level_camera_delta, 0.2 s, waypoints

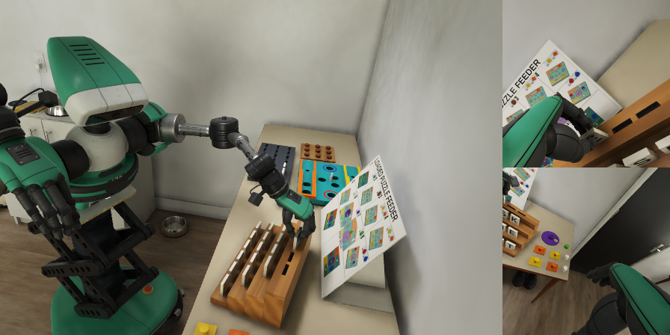R -328 388 492, 0 100 0, 86 0 -51, 96, tips 15 -12 123, 21 106 124, 4 106 125, -13 107 122, -28 104 102. L 166 603 723, 11 99 6, -94 8 32, 3, tips 16 -38 125, 24 -55 126, 6 -57 125, -10 -43 56, -22 -42 51. Base. Camera 755, 3 48 87, 100 -7 0

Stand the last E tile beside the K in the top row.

R500500500 L499500500500500500501t500501500i500499500m500499500r500501500l501501501 B500500500
